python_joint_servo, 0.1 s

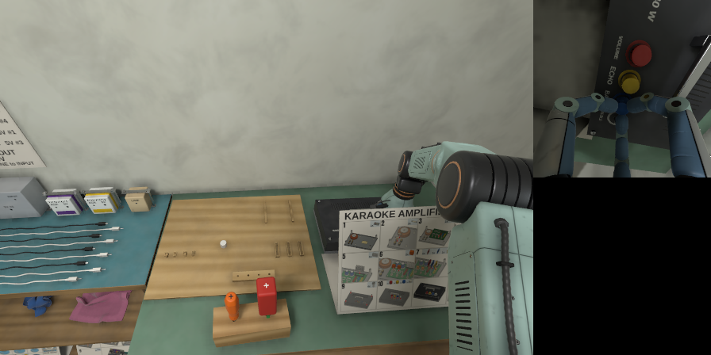R joints 18 52 69 3 52 -8, 587 -197 84, 0 0 -100, 98 -20 0, 16, tips 0 -15 132, 14 8 132, -14 8 132. Torso joints 301. Base. Camera 53 209 762, 76 -1 -66, -2 -100 0
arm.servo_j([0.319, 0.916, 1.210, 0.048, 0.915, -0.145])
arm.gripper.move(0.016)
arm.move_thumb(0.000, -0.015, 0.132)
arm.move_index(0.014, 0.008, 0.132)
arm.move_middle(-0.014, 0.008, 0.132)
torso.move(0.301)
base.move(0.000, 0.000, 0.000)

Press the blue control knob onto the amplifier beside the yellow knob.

arm.servo_j([0.318, 0.944, 1.191, 0.049, 0.911, -0.144])
arm.gripper.move(0.001)
arm.move_thumb(0.000, 0.006, 0.115)
arm.move_index(-0.013, -0.008, 0.103)
arm.move_middle(0.014, -0.009, 0.101)
